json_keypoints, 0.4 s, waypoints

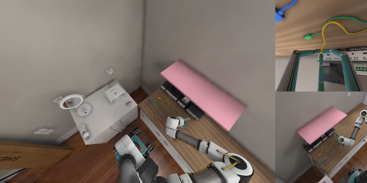R 600 -140 814, 65 -35 -67, 68 66 31, 10, tips 0 -9 197, 8 8 199, -11 7 200. Base. Camera 129 44 1758, 30 36 -88, 76 -65 0
{"arm": {"points": [521.1, -97.5, 894.5, 589.5, -149.7, 809.6, 609.7, -130.0, 818.9], "thumb": [0.0, -8.9, 197.5], "index": [7.9, 8.4, 199.0], "middle": [-11.4, 6.8, 199.7]}, "base": [0.0, 0.0, 0.000]}

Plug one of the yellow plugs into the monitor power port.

{"arm": {"points": [543.3, -101.9, 886.7, 627.3, -125.0, 803.6, 635.9, -108.1, 810.0], "thumb": [0.0, 0.0, 194.1], "index": [-1.3, -5.9, 193.1], "middle": [-11.1, 6.7, 199.6]}, "base": [0.1, -0.1, 0.000]}
